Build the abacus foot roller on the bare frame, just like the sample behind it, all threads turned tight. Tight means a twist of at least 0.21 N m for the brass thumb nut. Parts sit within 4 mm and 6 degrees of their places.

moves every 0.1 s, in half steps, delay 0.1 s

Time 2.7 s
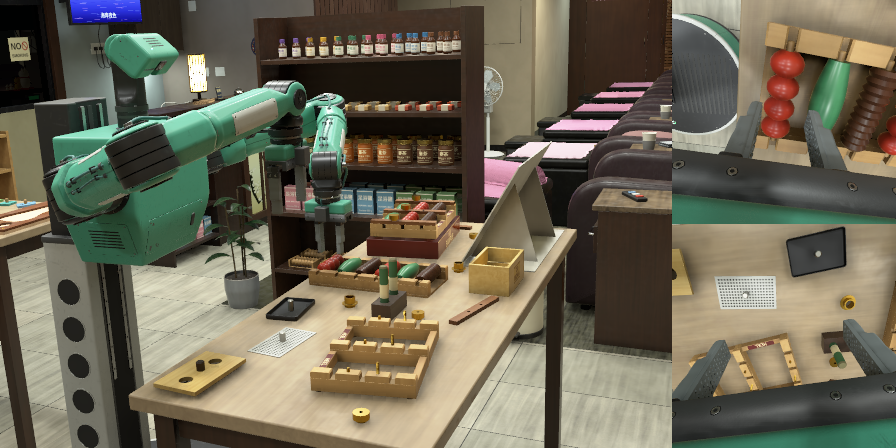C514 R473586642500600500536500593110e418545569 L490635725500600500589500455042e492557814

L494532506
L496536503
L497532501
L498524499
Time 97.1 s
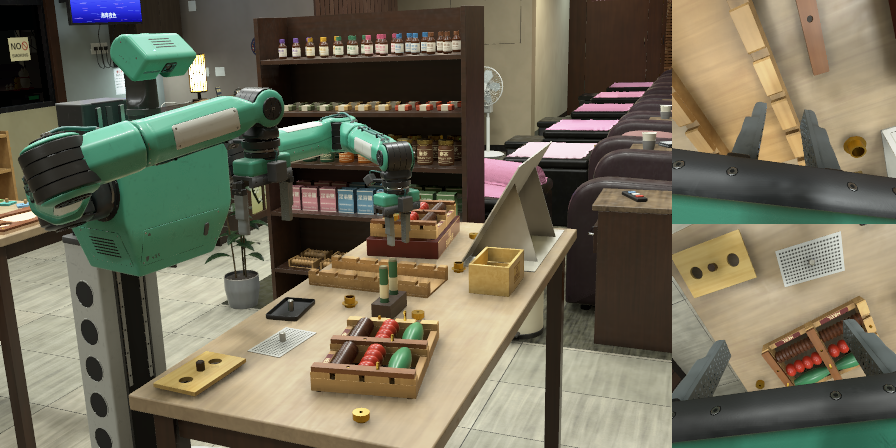C514 R464586602500600500559500581110e392545545 L530631729500600499579501561034e492575816

L468546580502448501500
L478554549503458499500
L489550521501470498500
L497530505500484500500
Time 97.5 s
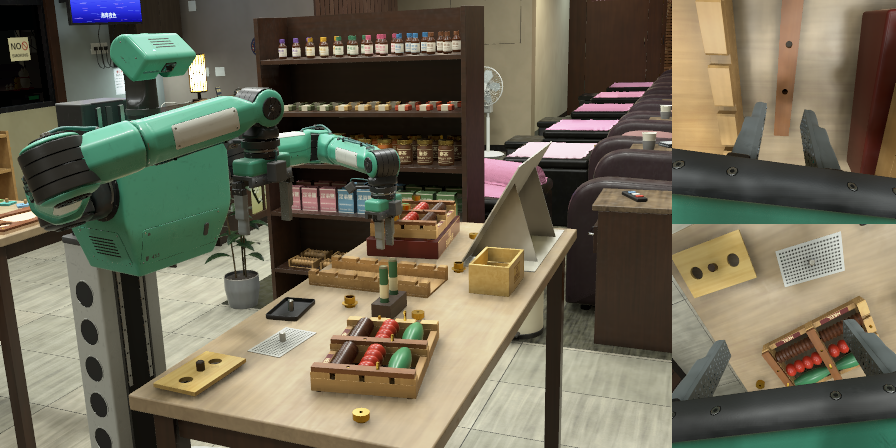C514 R464586602500600500559500581110e392545545 L525640743500600500554500584034e481580824

L499510502
hold
hold
hold
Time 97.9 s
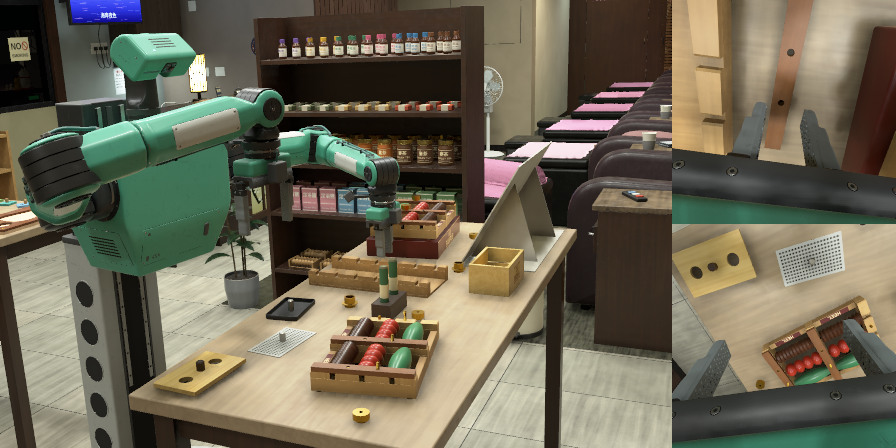C514 R464586602500600500559500581110e392545545 L525643743499600500550500587034e481580824

hold
L497498496
L496498495
L496498495
hold
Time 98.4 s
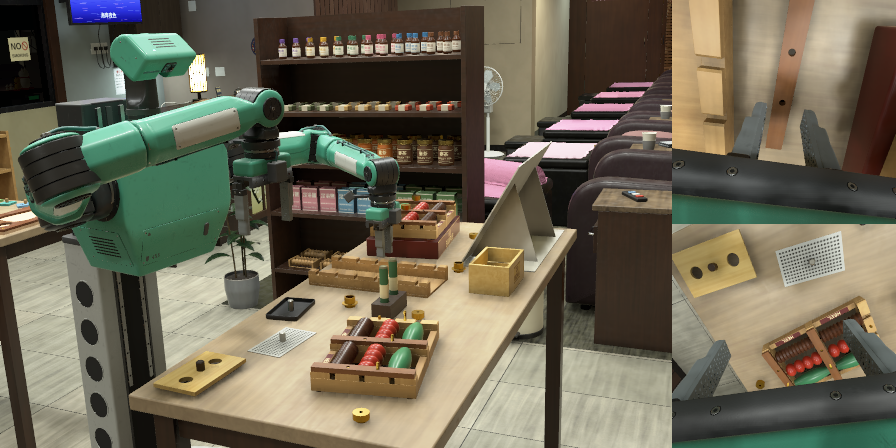C514 R464586602500600500559500581110e392545545 L525643742499600500550500587034e481580824

hold
L495512502
L493526501
L495532502e506502494
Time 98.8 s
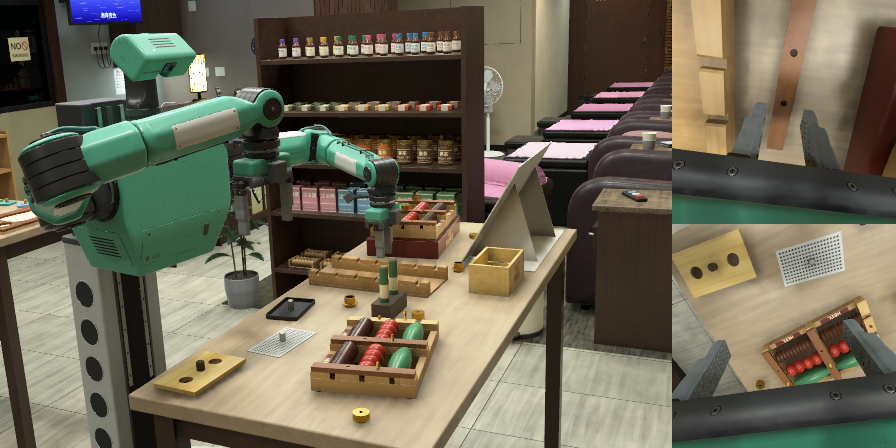C514 R464586602500600500559500581110e392545545 L524645742499600500550500587034e481580824

L497528501e507500495
L498516499e508498493
Le505502496
hold
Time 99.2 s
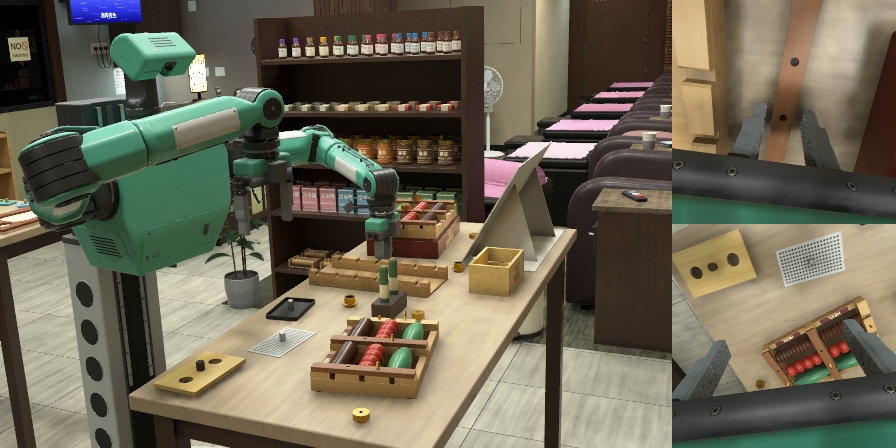C514 R464586602500600500559500581110e392545545 L524651742499600500550500587034e482580823

hold
L497498501500500500466
hold
hold
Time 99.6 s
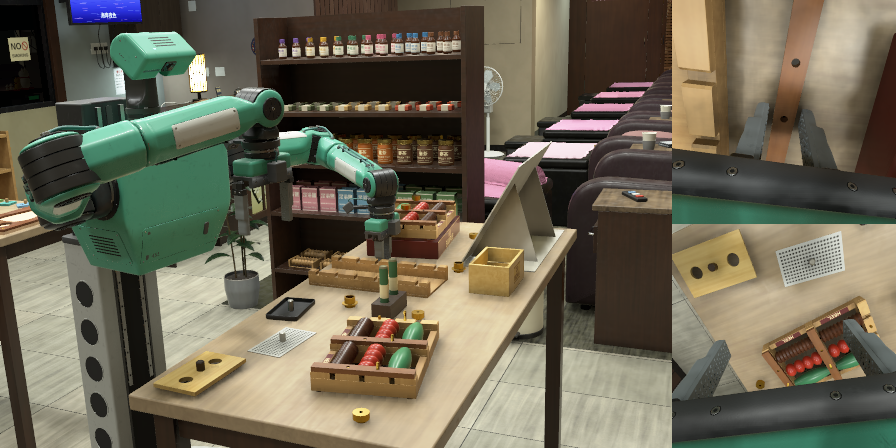C514 R464586602500600500559500581110e392545545 L524651742499600500550500587019e481580823

hold
L498494499
L498474499
L496448498
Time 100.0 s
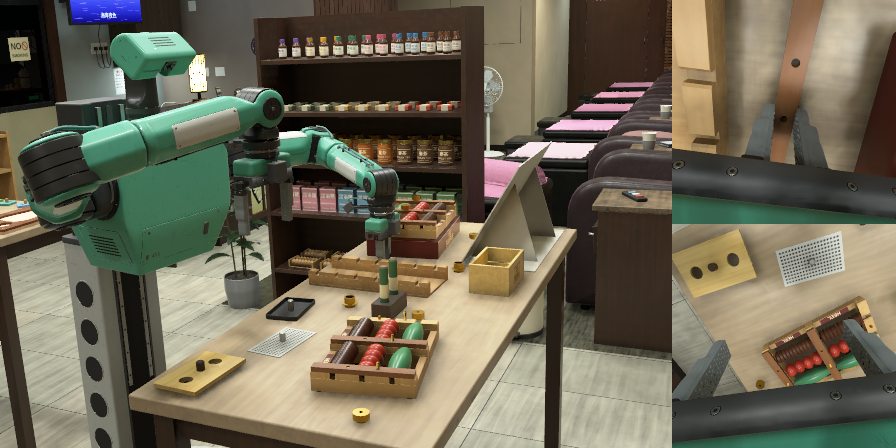C514 R464586602500600500559500581110e392545545 L524649742499600500550500587019e481580823

L496420495500496500500
L498400492
L497390485502496501500
L498390474502494501500
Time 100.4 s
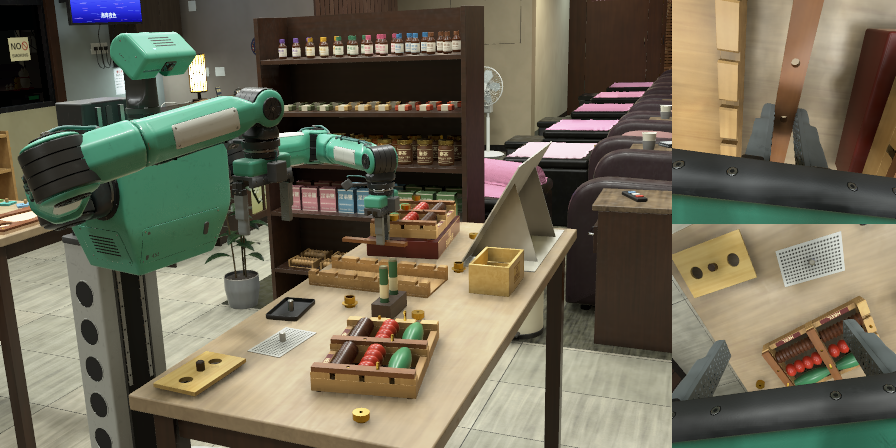C514 R464586602500600500559500581110e392545545 L524629741499600500548500588019e482580823

L498400453500494500500
L500416434500496500500
L500446411500496500500
L503476394500496500500
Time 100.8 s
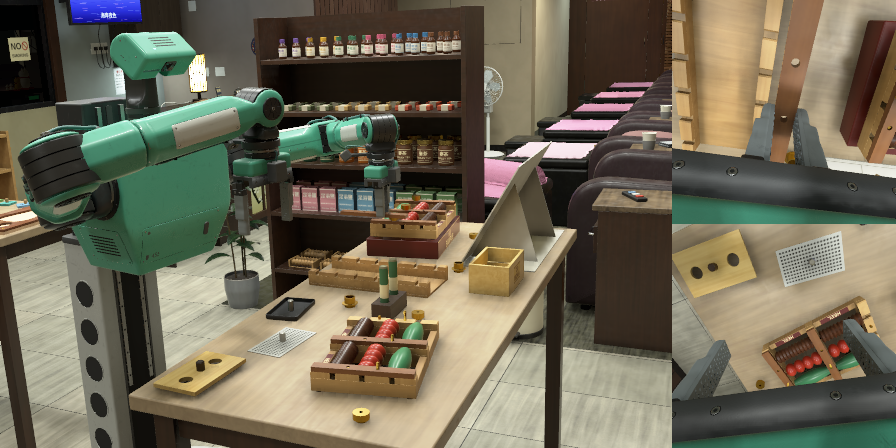C514 R464586602500600500559500581110e392545545 L525612728499600501544500590019e495571814

L502494387500496500500e584434413
L502498387498496499500
L502496387498494499500
L500500386498494499500
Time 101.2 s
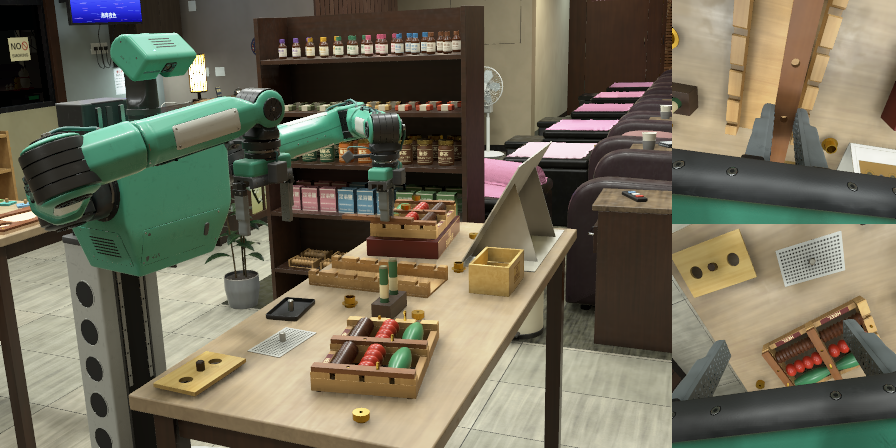C514 R464586602500600500559500581110e392545545 L526612704499600501541499591019e512558795

L503500386498496499500
L503498386498496499500e550460391
L502498387498496499500e542464389
L502498387498496499500e536472388
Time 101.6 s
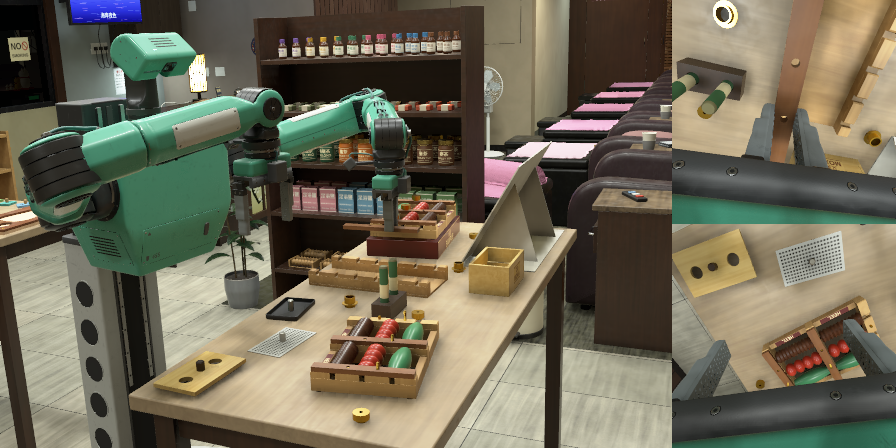C514 R464586602500600500559500581110e392545545 L527612680500600502538499592019e523550772

L502500387498494499500e530480386
L501498389498494499500e523484387
L501498389498496499500e517490386
L503498390498496499500e510494385
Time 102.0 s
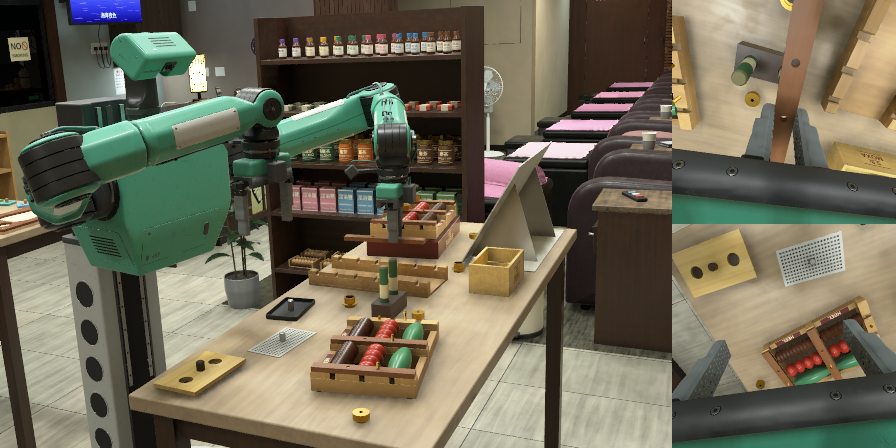C514 R464586602500600500559500581110e392545545 L527612656500600501535499594019e527546748

L504500388498496499500e505498387
L503502390498496499500e499502385
L503514394498496499500e495512388
L504534404498494499500e494526399
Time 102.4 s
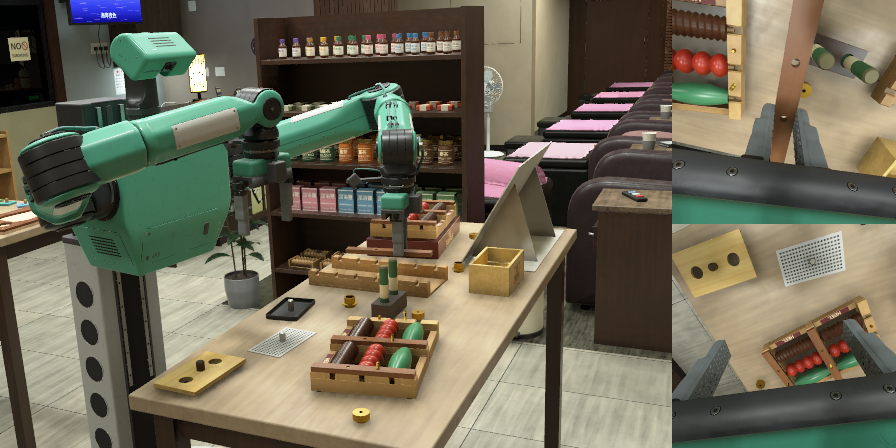C514 R464586601500600500559500581110e392545545 L528613633500600501531499595019e527546724

L504562429498494499500e496538423
L502584458498496499500e500546450
L502582483498496499500e503544470
L502562496e502534483
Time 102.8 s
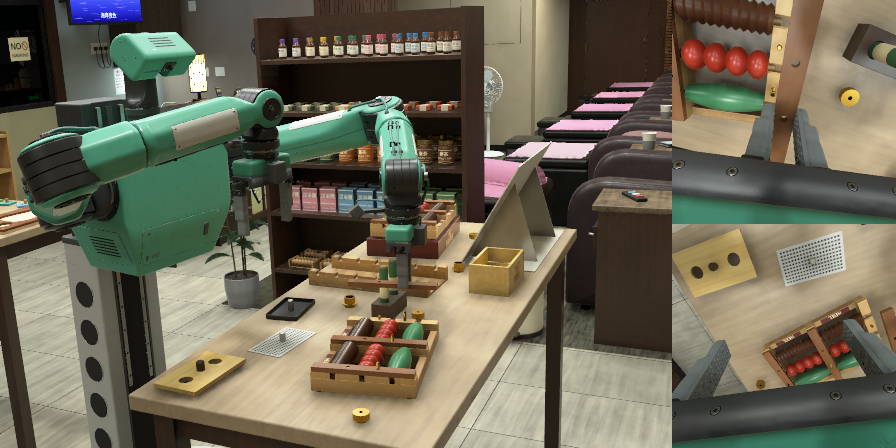C514 R464586601500600500559500581110e392545545 L529629622500600501528499596019e527554712

L499532502
L498510504500500500500
hold
hold
hold
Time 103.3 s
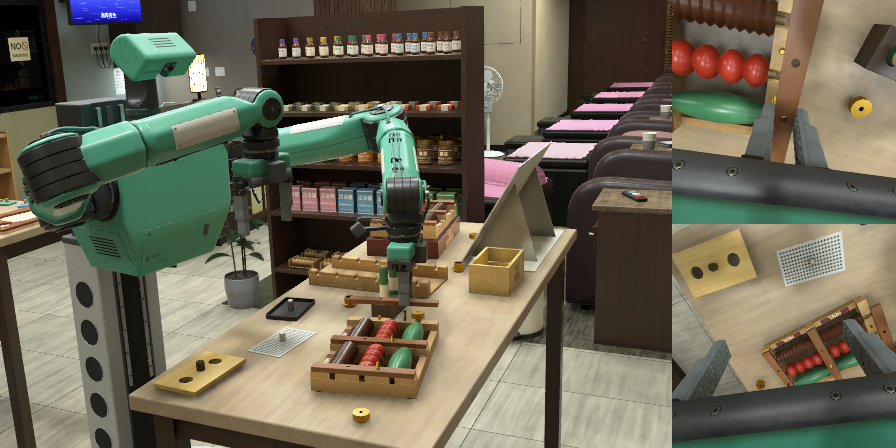C514 R464586601500600500559500581110e392545545 L529633622500600501528499596019e527556711

hold
hold
L500498504
hold
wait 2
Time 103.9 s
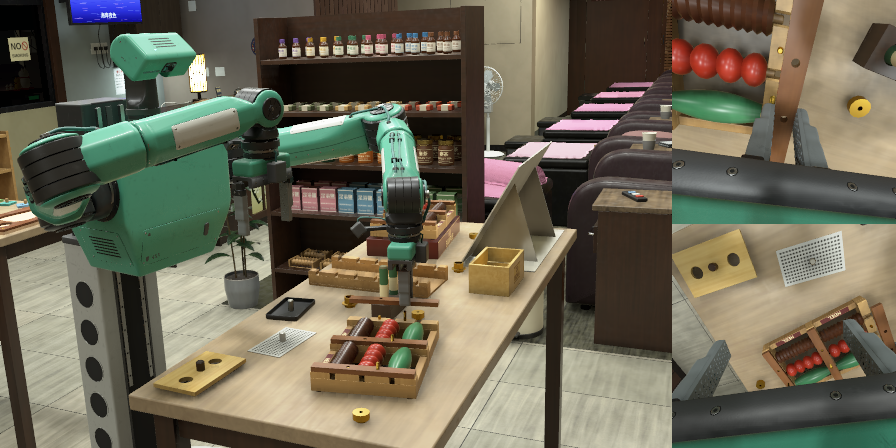C514 R464586601500600500559500581110e392545545 L529633622500600501528499596019e527556712

L498500499
L496502495
L493502492
L493502492
L493502492
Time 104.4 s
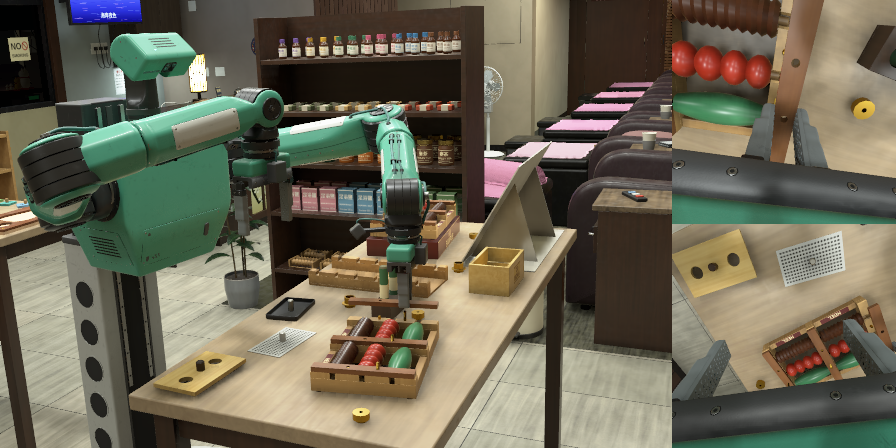C514 R464586601500600500559500581110e392545545 L528634620500600501528499596019e527556710

L495502493
L497506496
L498508499
L499510502
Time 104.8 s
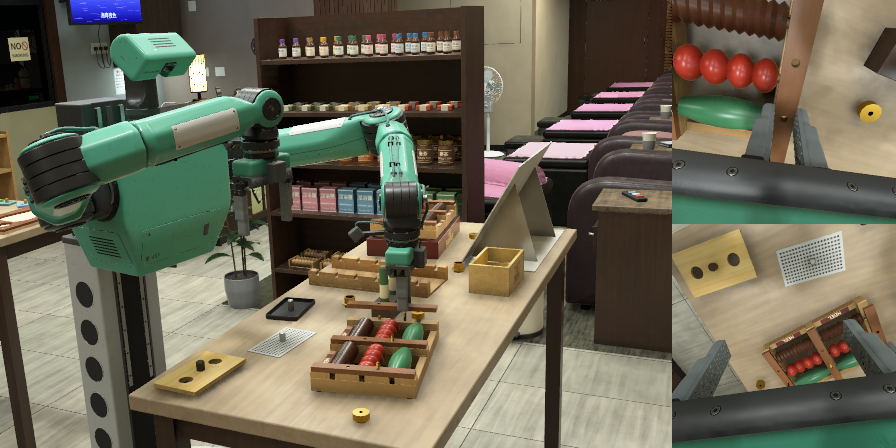C514 R464586601500600500559500581110e392545545 L528636619500600501528499596019e527557709

L499510502
L499510502
L499508502
L499508502
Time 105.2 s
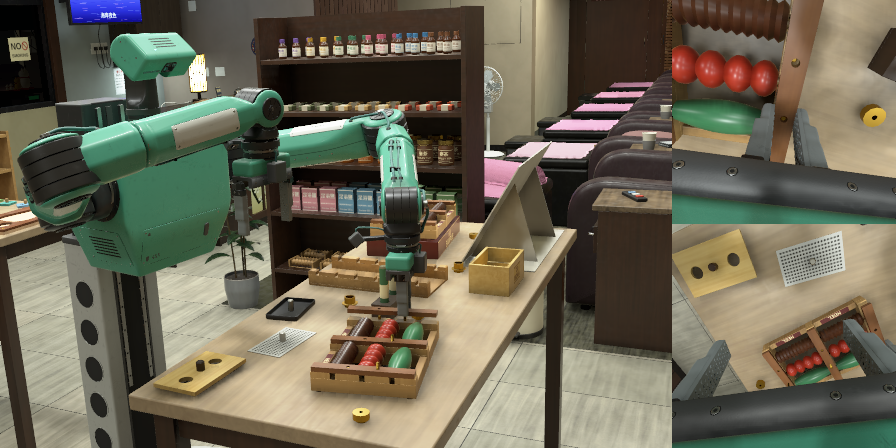C514 R464586601500600500559500581110e392545545 L528638619500600501528499596019e527559709

L499510502
L497510501
L497510501
L498510504
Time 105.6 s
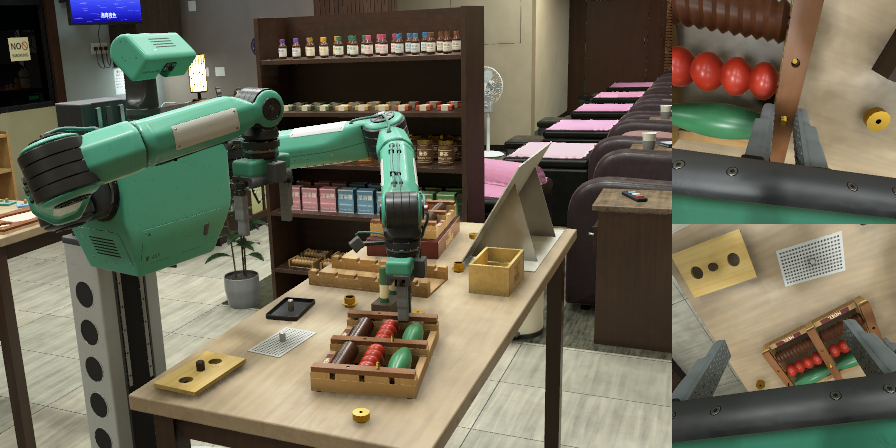C514 R464586601500600500559500581110e392545545 L528640619500600501528499596019e527560708

hold
L499502502
L499502502
hold
L499498502
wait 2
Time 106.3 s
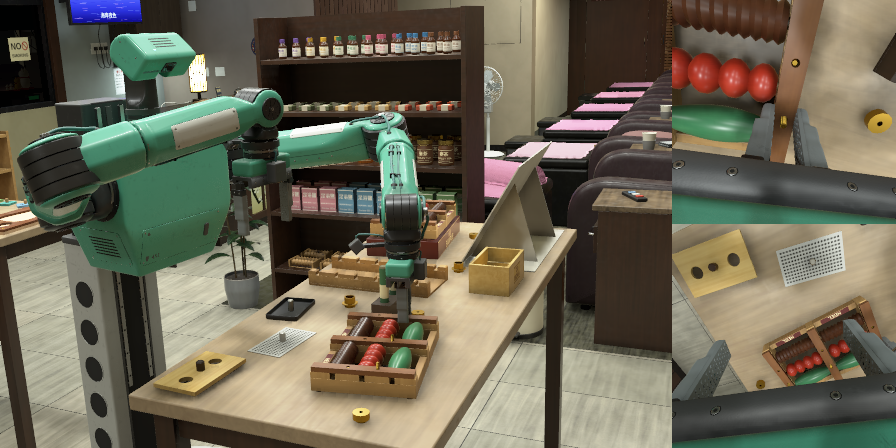C514 R464586601500600500559500581110e392545545 L528641619500600501528499596019e527561708

hold
L499498502500500500515
hold
hold
hold
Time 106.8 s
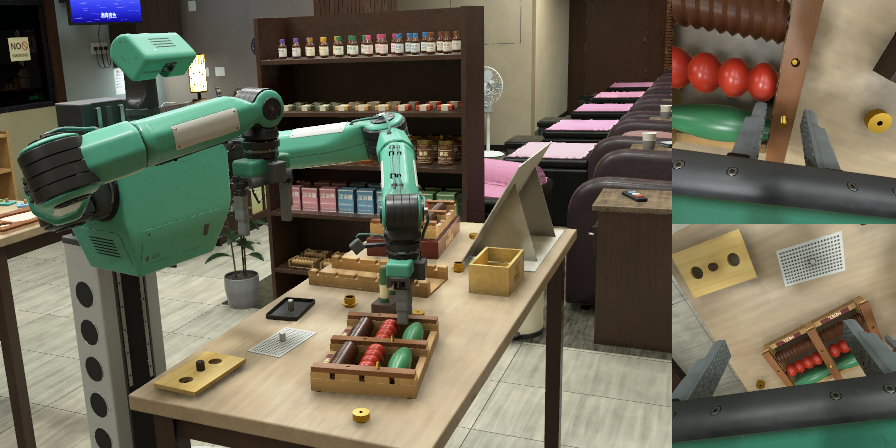C514 R464586601500600500559500581110e392545545 L528641619500600501528499596034e527561708

hold
L498482504500498500500
L499462506500494500500
L507452529500484500500
L518458560500472500500
